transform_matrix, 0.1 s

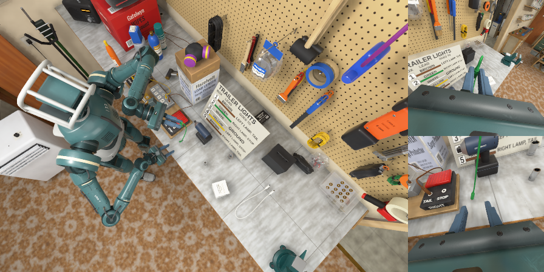R 411 -26 79, 54 65 -54, 76 -65 -2, 40. L 512 -6 479, 93 -7 -37, -8 -100 -1, 11. Base. Camera 665 -312 1274, -5 32 -95, 99 15 0
right matrix: 0.360 0.761 0.540 0.411 0.402 -0.649 0.646 -0.026 0.842 -0.016 -0.539 0.079; gripper: 0.040
left matrix: 0.365 -0.080 0.928 0.512 -0.035 -0.997 -0.072 -0.006 0.930 -0.006 -0.367 0.479; gripper: 0.011
base: 0.000 0.000 0.000

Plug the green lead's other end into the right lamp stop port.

right matrix: 0.360 0.761 0.540 0.411 0.401 -0.648 0.647 -0.026 0.842 -0.016 -0.539 0.079
left matrix: 0.365 -0.080 0.928 0.512 -0.034 -0.997 -0.073 -0.006 0.930 -0.005 -0.366 0.479; gripper: 0.000
